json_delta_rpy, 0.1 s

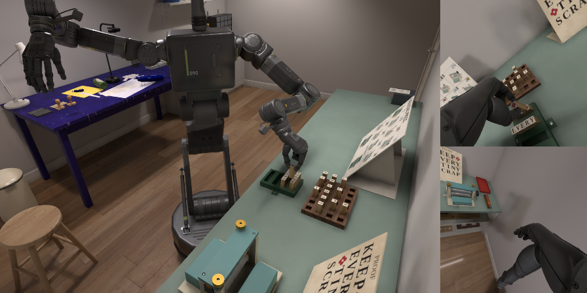R 394 -463 479, 0 0 -100, 100 0 0, 96, tips 15 -12 123, 21 106 124, 4 106 125, -13 107 122, -28 104 102. L 473 282 127, 0 1 -100, -67 -74 -1, 4, tips 15 -33 124, 16 -59 125, 7 -45 63, -10 -42 57, -22 -41 51. Base. Camera 1251 -73 722, -85 10 -52, 13 99 -3

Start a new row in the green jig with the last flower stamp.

{"left": {"position": {"x": -21.1, "y": -4.5, "z": -1.0}, "rotation": {"roll": 0.1, "pitch": 0.4, "yaw": 0.0}, "grip": 0.00, "ring": {"ring_x": -0.9, "ring_y": -1.6, "ring_z": -1.5}}}
